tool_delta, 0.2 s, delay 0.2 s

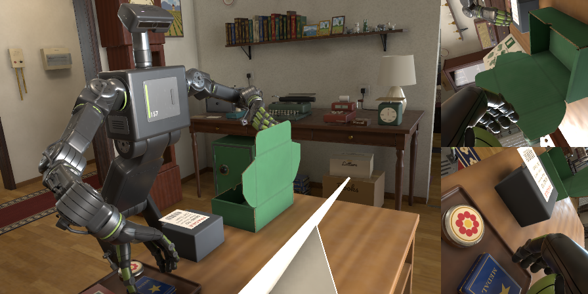R -181 439 668, 25 95 -21, 53 5 85, 78, tips 15 0 125, 21 93 126, 4 93 125, -13 95 122, -28 95 107. L 171 271 1235, 70 48 -53, 60 0 80, 57, tips 15 -10 124, 21 -83 125, 4 -82 125, -12 -83 122, -27 -85 109. Base. Camera 490, -2 25 97, 100 7 0

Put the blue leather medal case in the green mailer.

R508501525500500500469t500516500i500484500m500487500r500483500l500488502 L500500500500500500499t500500500i500500500m500500500r500500500l500501500 B500500500
